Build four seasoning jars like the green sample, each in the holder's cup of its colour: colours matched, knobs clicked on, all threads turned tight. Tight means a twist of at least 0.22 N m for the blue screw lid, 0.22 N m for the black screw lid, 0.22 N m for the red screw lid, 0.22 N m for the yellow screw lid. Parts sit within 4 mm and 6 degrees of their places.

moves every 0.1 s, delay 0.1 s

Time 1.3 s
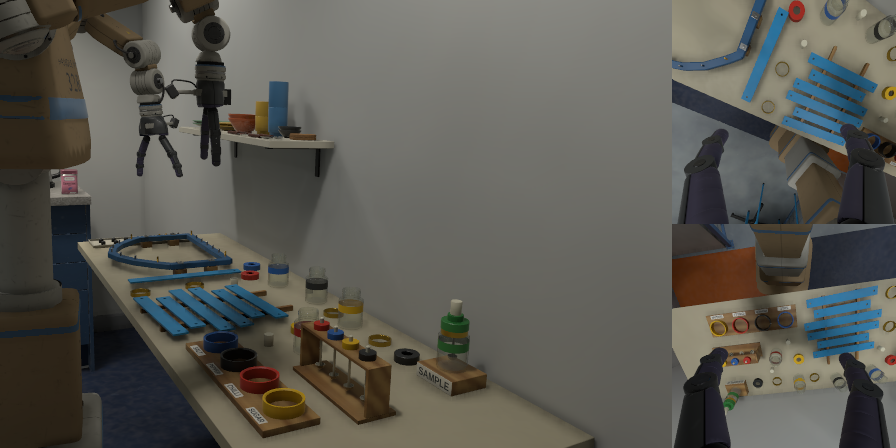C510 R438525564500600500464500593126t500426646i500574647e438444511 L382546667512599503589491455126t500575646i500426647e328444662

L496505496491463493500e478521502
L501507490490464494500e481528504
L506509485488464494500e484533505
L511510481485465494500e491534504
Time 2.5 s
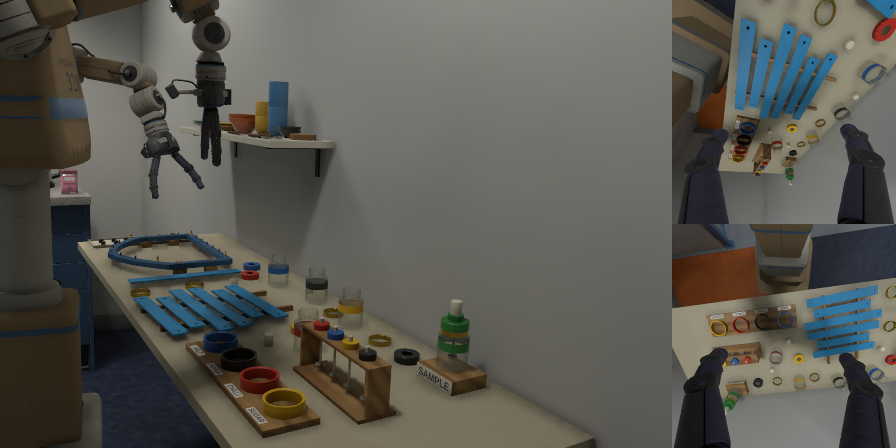C510 R438525564500600500464500593126t500426646i500574647e438444511 L403553644539590482553495585126t500575646i500426647e324478667

L531485471491482503500e538500502
L528484475493483503500e536494501
L525482479495484502500e535488499
L522481484498484502500e535483497
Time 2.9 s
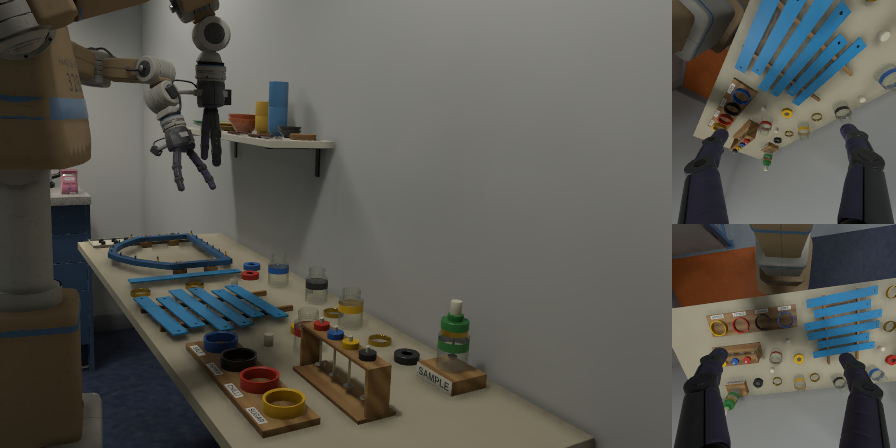C510 R438525564500600500464500593126t500426646i500574647e438444511 L417548632541589480528509596126t500575646i500426647e340479668

L519480489500484502500e532478497
L517479494501484501500e529476494
L515479499502485500500e524474493
L514479503504485499500e520471493
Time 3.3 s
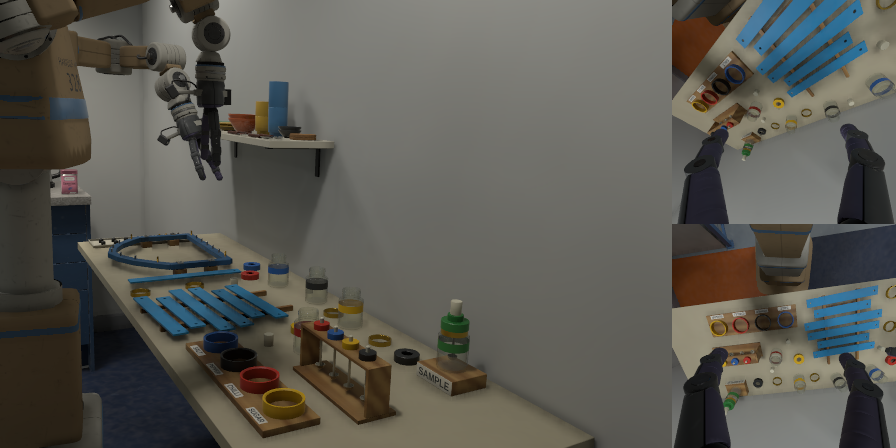C510 R438525564500600500464500593126t500426646i500574647e438444511 L426541628543590488505511599126t500575646i500426647e353470667

L511480506504485498500e518470490
L509480507504486498500e514474491
L508480509505487497500e511475491
L506481509505489497500e509478491
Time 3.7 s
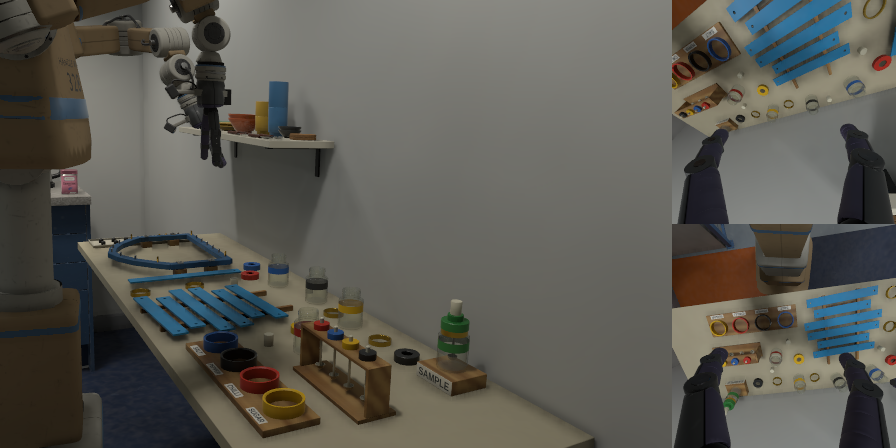C510 R438525564500600500464500593126t500426646i500574647e438444511 L431533631545589502483506598126t500575646i500426647e361458663

L504483509504490497500e506480492
L503485508503491497500e504483493
L503487506502493498500e503487494
L502490505502495498500e502490495
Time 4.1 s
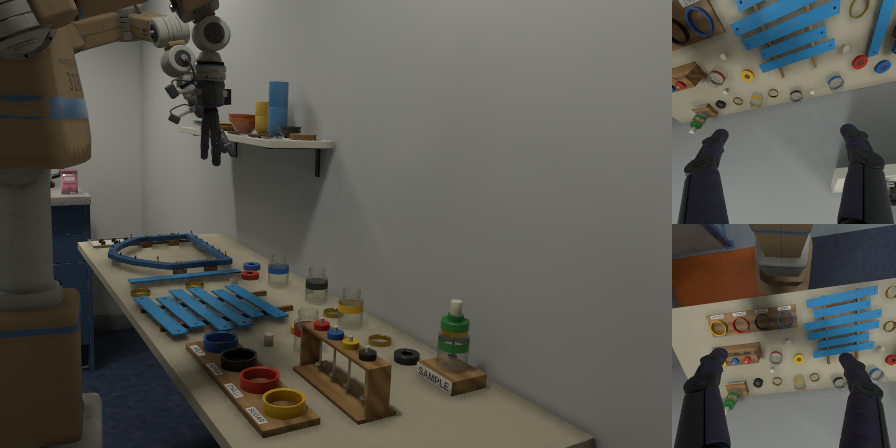C510 R438525564500600500464500593126t500426646i500574647e438444511 L434526636548586515469501595126t500575646i500426647e363449660

L500493502e501495497
L499496499501499499500
hold
hold
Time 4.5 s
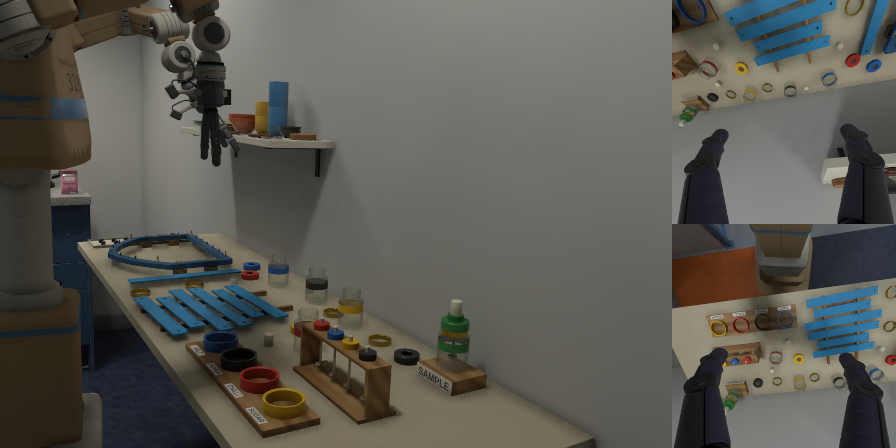C510 R438525564500600500464500593126t500426646i500574647e438444511 L434523638549585518464500593126t500575646i500426647e363446659

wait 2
L499498497
L498497496
hold
L499498498
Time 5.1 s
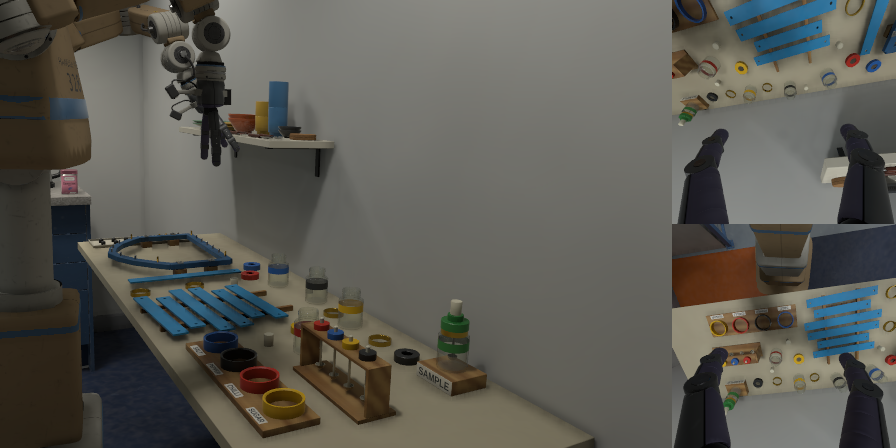C510 R438525564500600500464500593126t500426646i500574647e438444511 L434523638549585519464500593126t500575646i500426647e364446659

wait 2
L499499498
R499502498e500507502 L499502498e502510502
R499507498e501513502 L499506498e502519503
R499512497e501518502 L499511499e502524503
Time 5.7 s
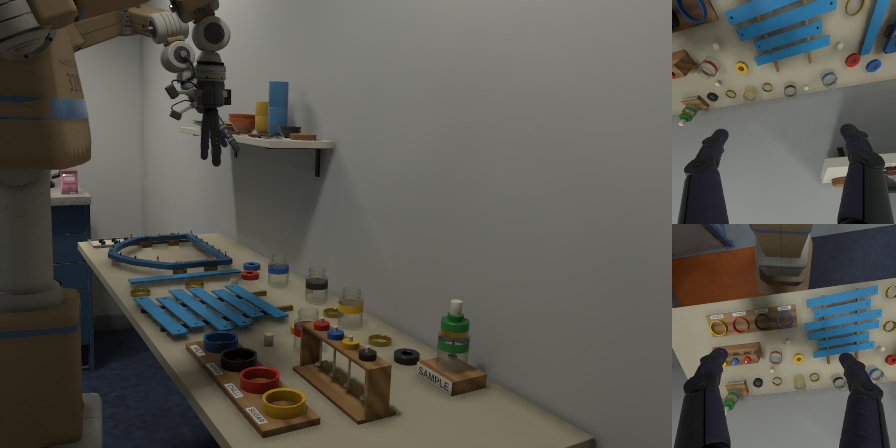C510 R438525565500600500464500593126t500426646i500574647e438445511 L434524637549585519464500593126t500575646i500426647e364447659

R499515498e501522502 L499515498e502527503
R499519498e501525502 L499518498e502530503
R498523498e501527502 L499522498e503532503
R498523497e501526502 L499522498e502531502
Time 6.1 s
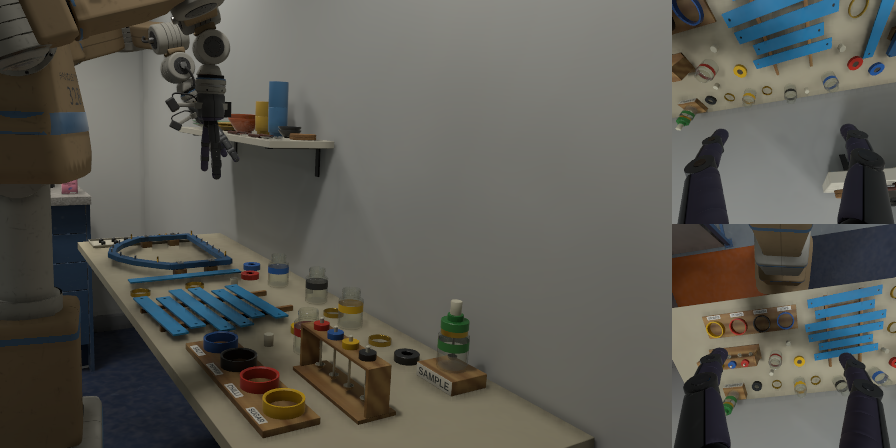C510 R438532564500600500464500593126t500426646i500574647e439454512 L434531638549585519464500593126t500575646i500426647e365458660

R499521498e500524502 L499521498e502529501
R499519498e499522502 L499519498e501526501
R499519498e499521502 L499518498e501526501
R499518498e499520501 L499517498e501525501
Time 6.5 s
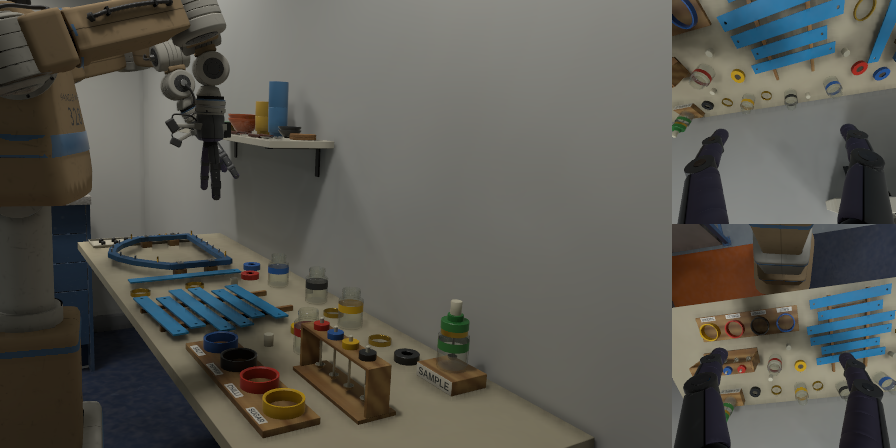C510 R438542564500600500464500593126t500426646i500574647e439464512 L434541638549585519464500593126t500575646i500426647e365470661

R499516498e499519501 L499516498e501524501
R499516498e499519501 L499517498e501524501
R499517498e499519501 L499517498e501523501
R499518498e499519501 L499517499e501523501
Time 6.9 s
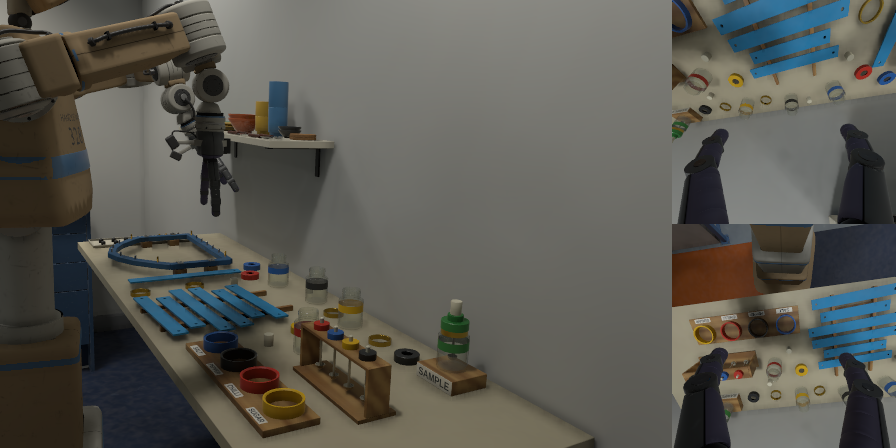C510 R438550564500600500464500593126t500426646i500574647e439472512 L434548637549585519464500593126t500575646i500426647e365480661

R499516498e499518501 L499515499e501522500
R498517498e499518501 L499516498e501522500
R498518498e499519501 L499517498e501523500
R499518498e499521501 L499518498e501525500
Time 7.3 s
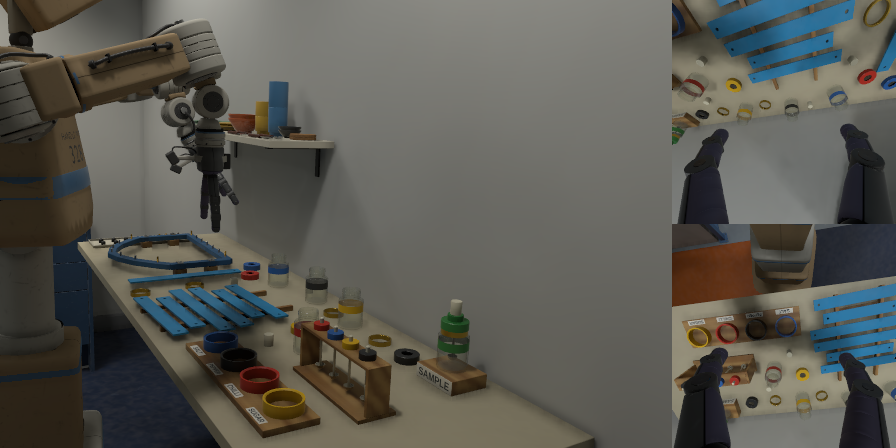C510 R438558564500600500464500593126t500426646i500574647e440480512 L434556638549585519464500593126t500575646i500426647e366489662

R500519498e499522501 L499519498e501526500
R499521498e499523501 L499521498e501527500
R499522498e500523501 L499521498e501526500
R499520498e500522502 L499519499e501523500
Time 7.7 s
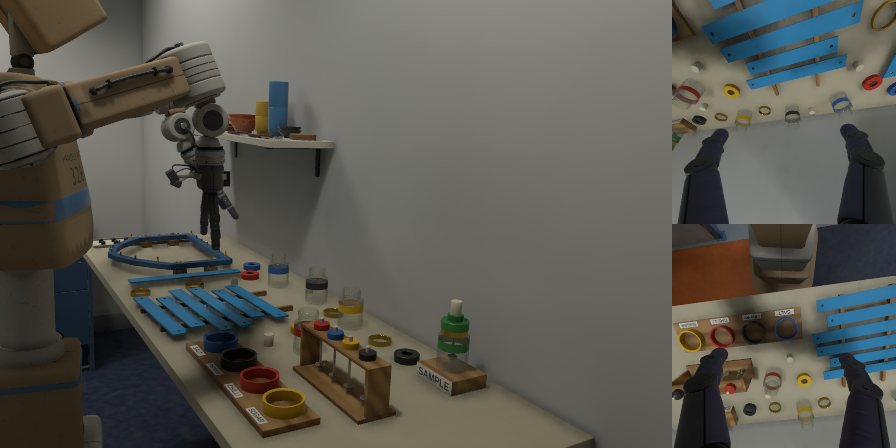C510 R438567564500600500464500593126t500426646i500574647e440489512 L434565637549585519464500593126t500575646i500426647e366500662

R499518498e500520501 L499518499e501521500
R499518498e499520501 L499518498e501520500
R499519498e499521501 L499518498e501521500
R499520498e500522502 L499520498e501522500
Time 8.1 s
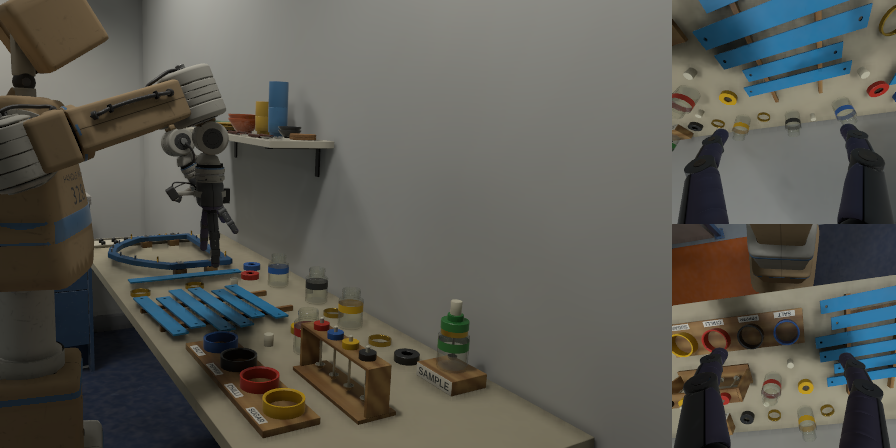C510 R438576564500600500464500593126t500426646i500574647e440498512 L434574638549585519464500593126t500575646i500426647e366509662

R499517498e500519502 L499517499e501520500
R499516498e499518501 L499515499e501518500
R499519498e499521501 L499518498e501521500
R499521499e500523502 L499520498e501522500
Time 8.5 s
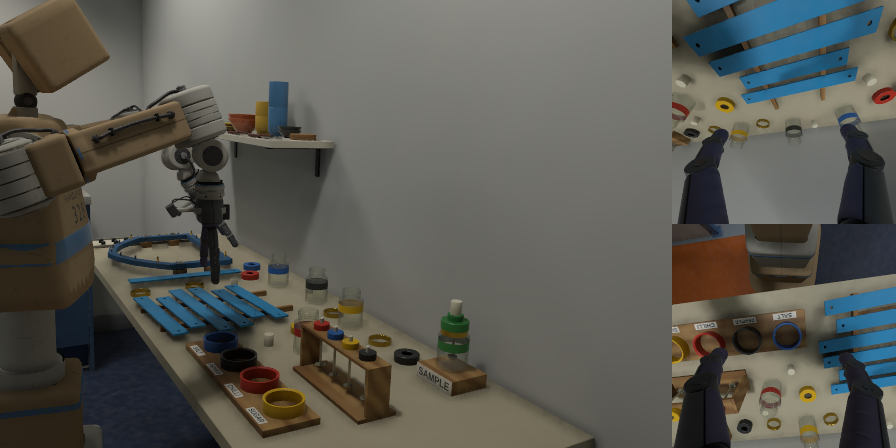C510 R438584564500600500464500593126t500426646i500574647e440506512 L434582638549585519464500593126t500575646i500426647e366517662

R499519499e500521502 L499519498e501521500
R499516498e500518501 L499516499e501519500
R499512498e499515501 L499511499e500516500
R499509498e498513501 L499507498e500513500
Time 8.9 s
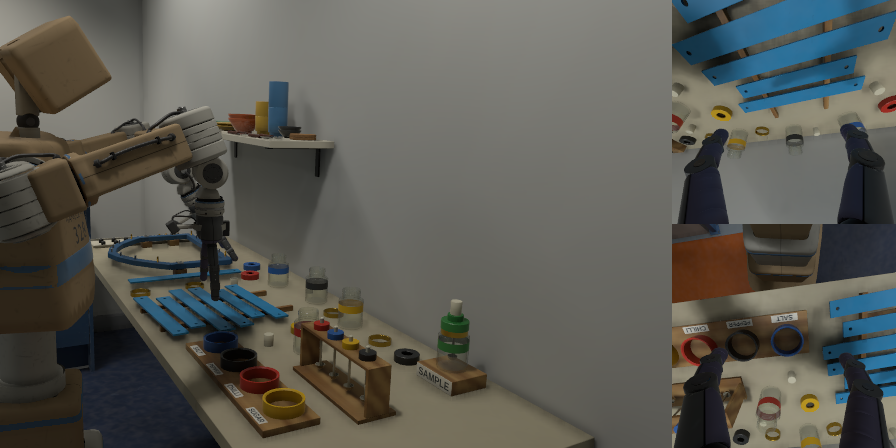C510 R438593564500600500464500593126t500426646i500574647e440514512 L434591637549585519464500593126t500575646i500426647e367525662

R499504498 L499503498
hold
hold
hold
